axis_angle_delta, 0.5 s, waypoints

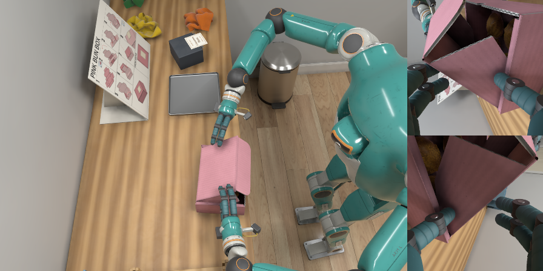R 538 -79 116, 45 82 -36, 9 36 93, 49, tips 0 -33 145, 12 33 146, -12 33 147. L 553 121 114, 0 -96 -28, 15 28 -95, 58, tips 0 32 144, 12 -47 146, -12 -40 146. Base. Camera 622 529 1115, -4 -54 -84, -99 15 -5

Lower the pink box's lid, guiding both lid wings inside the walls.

right position: 0.1 -0.1 -1.1; rotation: -0.25 0.95 0.16 0.5; gripper: 6.7; thumb: 0.0 -1.7 0.1; index: 0.0 0.0 0.0; middle: 0.0 0.0 0.0
left position: 0.0 -0.2 -1.0; rotation: 0.31 0.93 -0.22 0.6; gripper: 7.3; thumb: 0.0 2.0 0.2; index: 0.0 1.1 0.0; middle: 0.0 0.0 0.0
base: 0.0 0.0 0.0
